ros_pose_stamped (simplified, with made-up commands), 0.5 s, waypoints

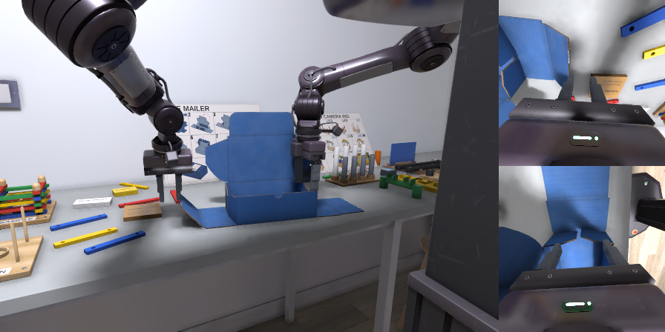R 418 -42 82, -1 0 -100, -100 0 1, 80. L 450 330 68, 25 -2 -97, 5 100 -1, 30. Base. Camera -315 375 302, 93 -31 -21, -32 -95 1
right_pose: {position: {x: 0.4183, y: -0.0421, z: 0.0823}, orientation: {x: 0.705, y: -0.709, z: -0.002, w: 0.004}}
right_gripper: {position: 0.0801}
left_pose: {position: {x: 0.4505, y: 0.3302, z: 0.0676}, orientation: {x: 0.024, y: 0.992, z: -0.008, w: 0.126}}
left_gripper: {position: 0.0297}
base: {forward: 0.0000, left: 0.0000, turn_left: 0.000}

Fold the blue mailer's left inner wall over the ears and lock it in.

right_pose: {position: {x: 0.4206, y: -0.0445, z: 0.0691}, orientation: {x: 0.705, y: -0.709, z: -0.012, w: 0.012}}
right_gripper: {position: 0.0818}
left_pose: {position: {x: 0.4508, y: 0.3044, z: 0.0743}, orientation: {x: 0.011, y: 0.986, z: -0.109, w: 0.126}}
left_gripper: {position: 0.0311}
base: {forward: 0.0000, left: -0.0001, turn_left: 0.000}
